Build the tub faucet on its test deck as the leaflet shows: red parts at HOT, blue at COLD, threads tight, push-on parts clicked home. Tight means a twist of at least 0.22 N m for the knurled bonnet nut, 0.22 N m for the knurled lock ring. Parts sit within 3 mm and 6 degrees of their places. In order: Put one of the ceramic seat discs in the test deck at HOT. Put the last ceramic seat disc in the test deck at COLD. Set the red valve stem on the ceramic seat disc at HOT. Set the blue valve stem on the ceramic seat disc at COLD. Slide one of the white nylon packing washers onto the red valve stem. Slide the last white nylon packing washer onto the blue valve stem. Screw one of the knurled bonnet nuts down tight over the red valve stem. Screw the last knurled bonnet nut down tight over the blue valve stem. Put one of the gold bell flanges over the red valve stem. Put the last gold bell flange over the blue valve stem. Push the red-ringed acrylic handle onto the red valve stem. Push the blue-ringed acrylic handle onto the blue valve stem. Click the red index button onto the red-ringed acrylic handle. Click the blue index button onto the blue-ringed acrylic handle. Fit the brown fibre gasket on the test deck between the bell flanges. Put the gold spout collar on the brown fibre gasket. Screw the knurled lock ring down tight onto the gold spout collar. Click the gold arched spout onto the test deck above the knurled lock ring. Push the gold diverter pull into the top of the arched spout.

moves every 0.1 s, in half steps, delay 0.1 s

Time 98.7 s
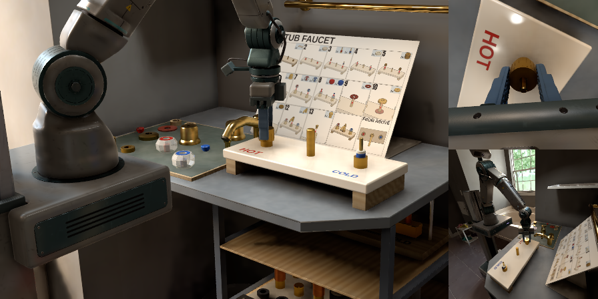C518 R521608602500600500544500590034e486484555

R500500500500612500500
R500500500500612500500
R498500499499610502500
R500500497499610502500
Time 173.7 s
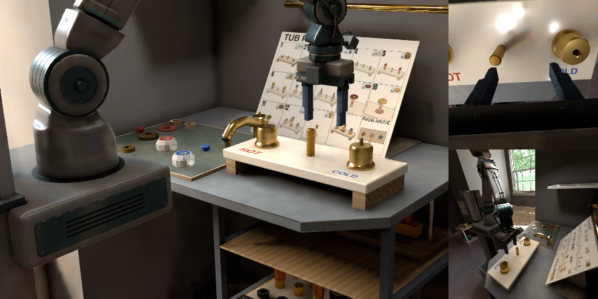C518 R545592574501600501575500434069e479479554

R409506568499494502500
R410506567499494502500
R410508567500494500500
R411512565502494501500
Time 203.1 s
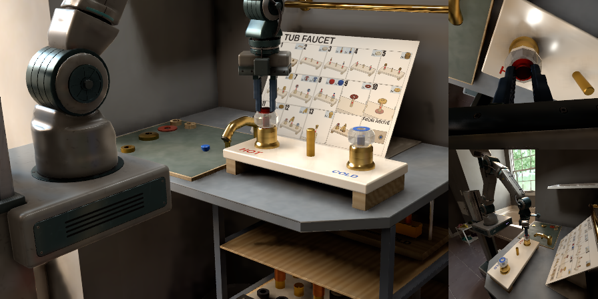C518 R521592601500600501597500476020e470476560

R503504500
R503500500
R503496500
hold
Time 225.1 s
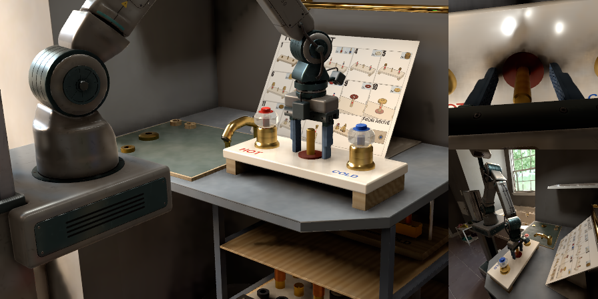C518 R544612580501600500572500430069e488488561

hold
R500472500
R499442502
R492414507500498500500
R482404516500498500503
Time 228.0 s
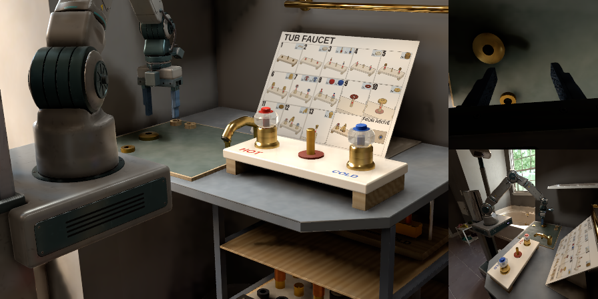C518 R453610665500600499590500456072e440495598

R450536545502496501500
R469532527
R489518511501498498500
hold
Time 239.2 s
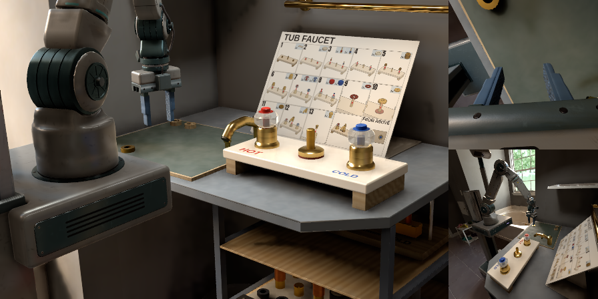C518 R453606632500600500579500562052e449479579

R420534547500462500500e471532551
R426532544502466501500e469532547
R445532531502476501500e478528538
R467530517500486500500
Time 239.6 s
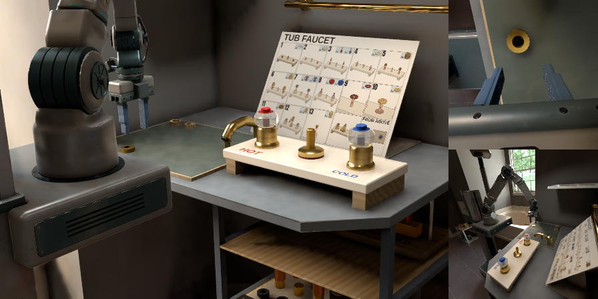C518 R437613641500600500561500579052e443486588

R488518506500492500500
R496506502
hold
hold
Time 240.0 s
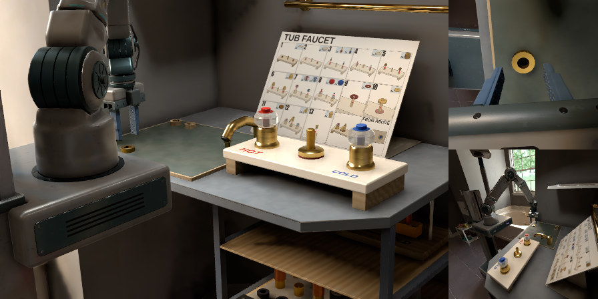C518 R435616643500600500557500582052e443487590

R500520500
R500538500
R500544500
R500534500
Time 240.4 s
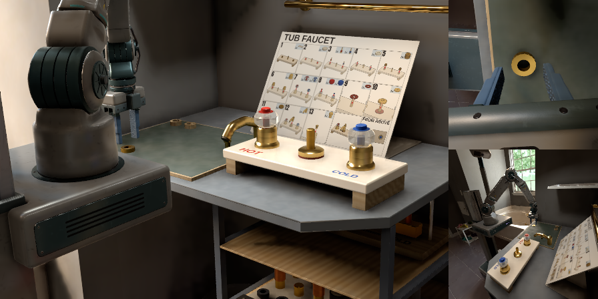C518 R435621643500600500557500582052e443491594

R500520500
R500512500
hold
hold
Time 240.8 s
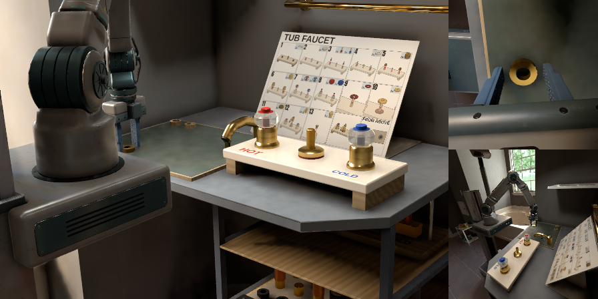C518 R435625643500600500557500582052e442493595

hold
R501500498500502500460
R501500498500502500460
R500500500500500500460
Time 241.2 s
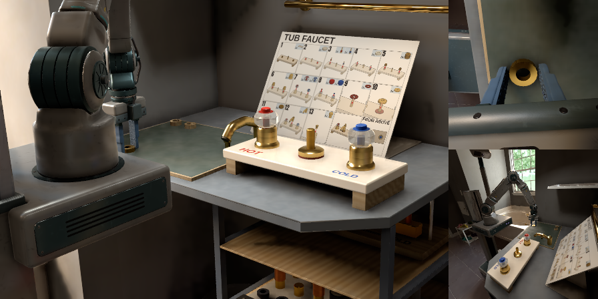C518 R435625643500600500558500582035e442493595

hold
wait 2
R509478492
R519458479500498500500
R542454456500494500500
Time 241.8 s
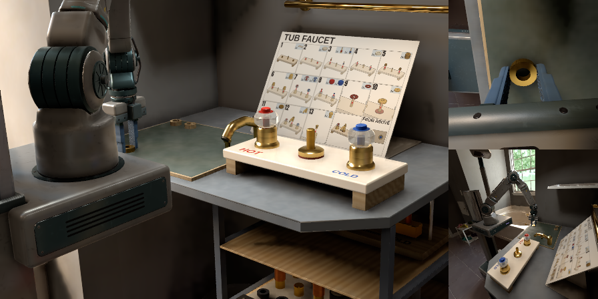C518 R436623642500600500557500582035e444489592

R562466437500492500500
R572472427500490500500
R575472424500490500500
R576474422500490500500
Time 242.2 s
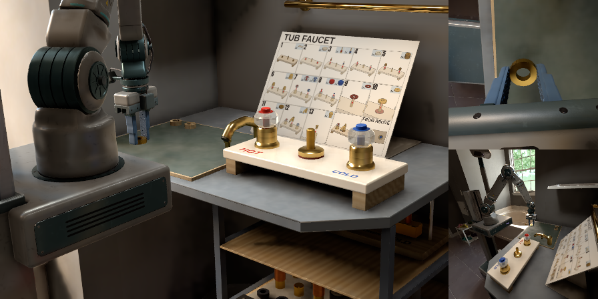C518 R448615629500600500552500585035e451481581

R575474424500490500500
R576474425498490499500
R579472427497490500500
R583474433499490502500
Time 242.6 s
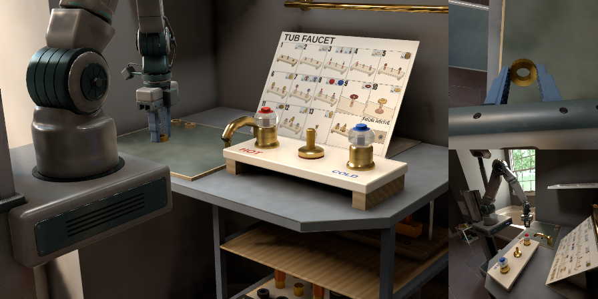C518 R463610614500600500546500589035e459475567

R586474435500490500500
R588474442500488500500
R590472446500488500500
R595474452500490500500
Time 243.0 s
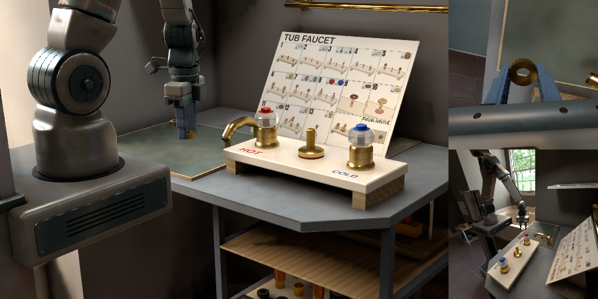C518 R480605601500600500538500592035e466472554

R599474458500490500500
R599474463498490499500
R600474469498490499500
R602474473500490500500
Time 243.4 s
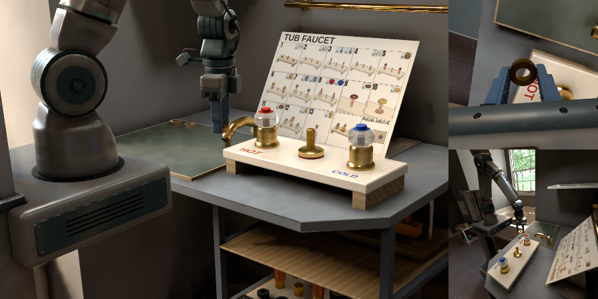C518 R500599592500600500532500595035e472472545

R604474474500490500500
R604474474501490498500
R602474476501490498500
R600476476500492500500
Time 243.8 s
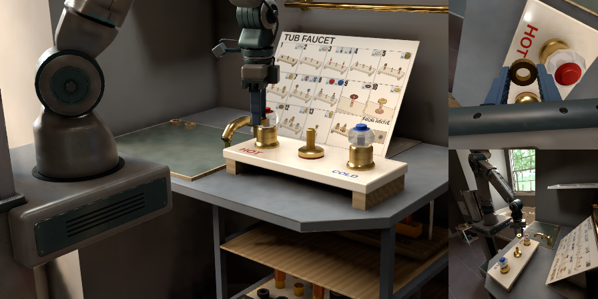C518 R522594587500600500525500597035e479475540

R594480477498492499500
R569494483498494499500
R543506490501496498500
R519508495
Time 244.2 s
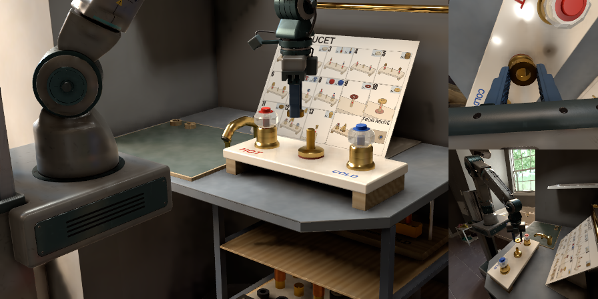C518 R538591583500600500520500598035e486479537

hold
hold
hold
R513510493
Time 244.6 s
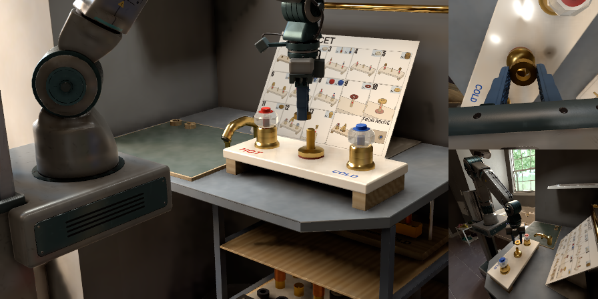C518 R540592582500600500520500598035e487479537

R524520486499498502500
R524526486
R512526491
R502522497
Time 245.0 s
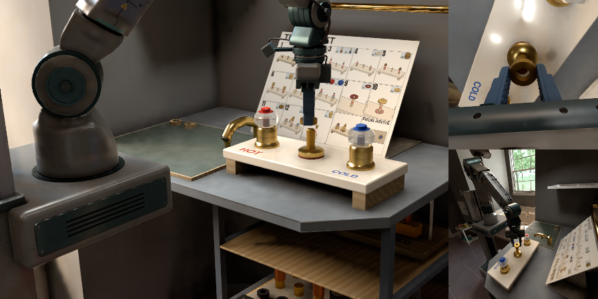C518 R544596580499600500519500598035e491483537

R500518500
hold
hold
hold
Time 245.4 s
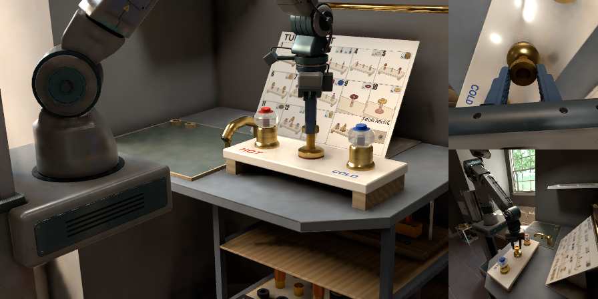C518 R544599580499600500519500598035e492484537

R500516500
R500532500e511514511
R500536500e513516513
R500528500e511512509
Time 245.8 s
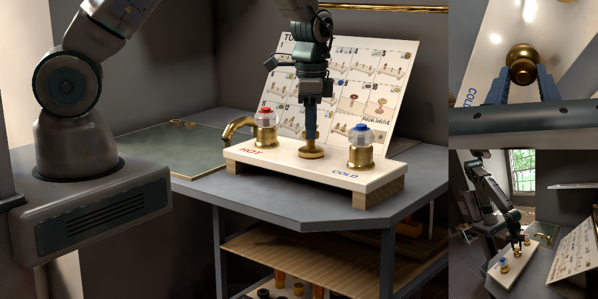C518 R544604580499600500519500598035e494486539

R498520499e509508505
R500514500e508506503
R500508500e504504501
Re502502501
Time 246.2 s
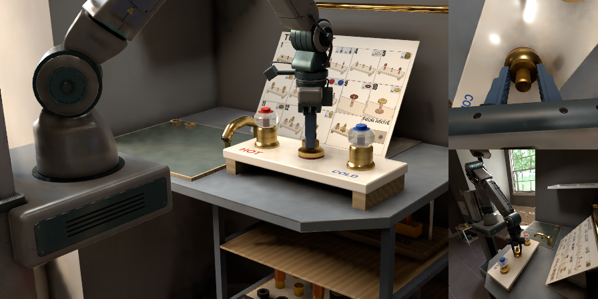C518 R544607580499600500519500598034e496487540

hold
hold
R500500500500544500500
R500500500500588500500
R500500500500610500500
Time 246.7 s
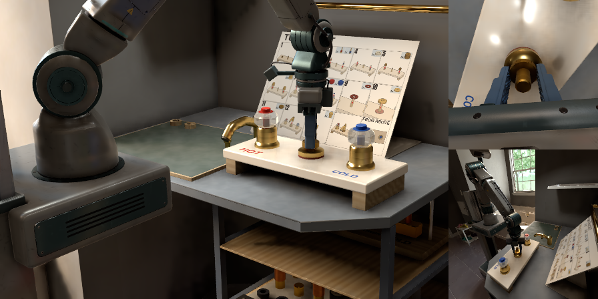C518 R544607580499600500537500593034e494486542

R500500500499610502500
R500500500499610502500
R500500500499610502500
R500500500497608500500
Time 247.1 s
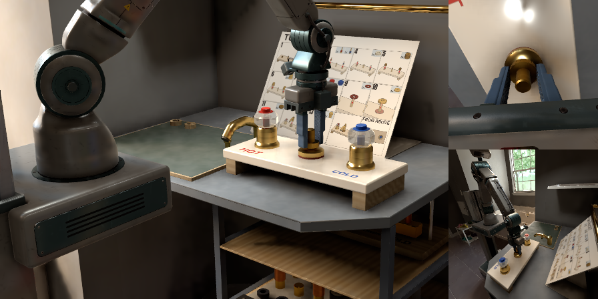C518 R544607580499600501592500540034e491485549

R500502500497608500500
R500502500499610502500
R500502500499610502500
R500502500499610502500
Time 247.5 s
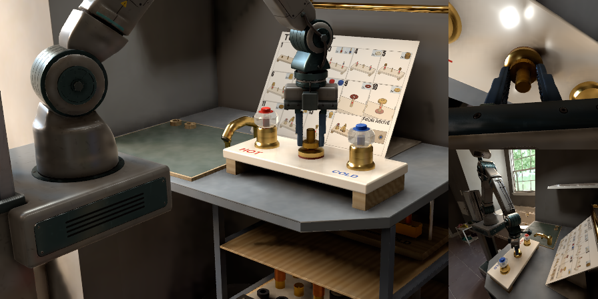C518 R544607580500600500593500464034e487485556

R500500500499610502500
R500502500499610502500
R500502500499610502500
R502502501499610502500e484510541
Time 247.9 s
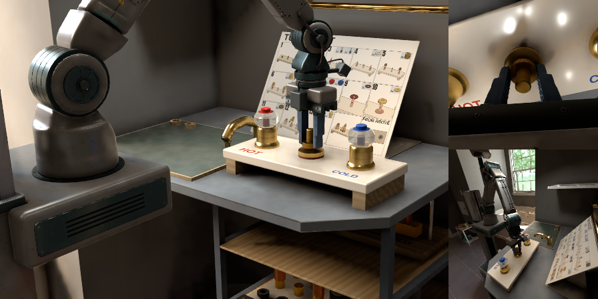C518 R544607580499600500541500409034e484486563

R502502501499610502500
R502502501500610500500
R502502501498610499500
R502502501497610500500
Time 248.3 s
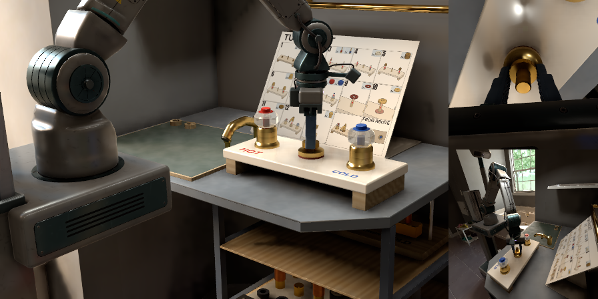C518 R544607580499600500465500406034e480488571

R504502501497610500500
R504502501497610500500
R504502501498610499500
R504502501498610499500
